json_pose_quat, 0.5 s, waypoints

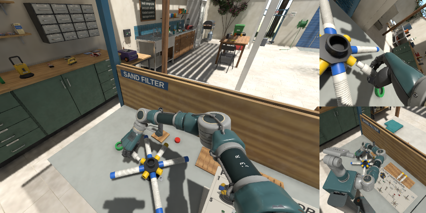R 542 79 80, 12 13 -98, -71 70 1, 22, tips 15 29 124, 23 66 125, 6 65 125, -10 42 56, -22 41 51. Base. Camera 141 -14 683, 78 -11 -61, -14 -99 0
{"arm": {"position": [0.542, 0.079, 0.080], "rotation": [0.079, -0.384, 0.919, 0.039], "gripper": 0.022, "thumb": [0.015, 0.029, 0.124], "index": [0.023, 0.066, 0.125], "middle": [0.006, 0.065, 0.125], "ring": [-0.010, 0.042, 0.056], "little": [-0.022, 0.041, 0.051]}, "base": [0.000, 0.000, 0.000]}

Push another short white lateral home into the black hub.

{"arm": {"position": [0.540, 0.072, 0.077], "rotation": [0.085, -0.391, 0.915, 0.042], "gripper": 0.007, "thumb": [0.015, 0.055, 0.114], "index": [0.022, 0.053, 0.121], "middle": [0.005, 0.051, 0.120], "ring": [-0.011, 0.042, 0.056], "little": [-0.021, 0.041, 0.051]}}
